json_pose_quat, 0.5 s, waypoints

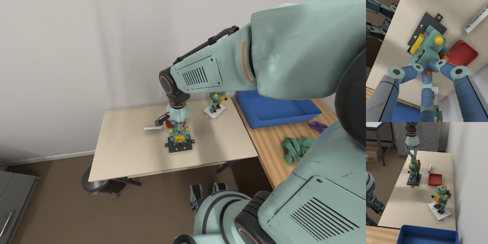R 326 207 228, 1 0 -100, 99 16 1, 0, tips 0 -6 146, 8 5 146, -8 4 146. Base. Camera 43 206 705, 53 -3 -85, -6 -100 0
{"arm": {"position": [0.326, 0.207, 0.228], "rotation": [0.003, 0.649, 0.761, 0.005], "gripper": 0.000, "thumb": [0.000, -0.006, 0.146], "index": [0.008, 0.005, 0.146], "middle": [-0.008, 0.004, 0.146]}, "base": [0.000, 0.000, 0.000]}

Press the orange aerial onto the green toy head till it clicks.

{"arm": {"position": [0.325, 0.206, 0.227], "rotation": [0.009, 0.649, 0.761, 0.013], "thumb": [0.000, -0.007, 0.146], "index": [0.009, 0.005, 0.146], "middle": [-0.008, 0.005, 0.146]}}
